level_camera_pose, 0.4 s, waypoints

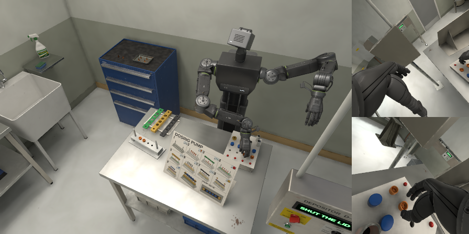R 376 1217 833, 0 100 1, -9 1 -100, 32, tips 12 17 104, 20 62 105, 5 61 105, -9 34 55, -18 33 50. L 641 894 823, 0 100 0, 34 0 94, 81, tips 13 10 103, 18 -89 104, 3 -90 105, -11 -90 102, -24 -88 86. Base. Camera 2197, -4 72 69, 100 5 0
R594804458500600501491501400032t500500500i500500500m500500500r500500500l500500500 L660724456500600500534500594081t500500500i500500500m500500500r500500500l500500500 B500500500

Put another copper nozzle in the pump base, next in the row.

R594808458500600501491501400020t500507500i500494500m500494500
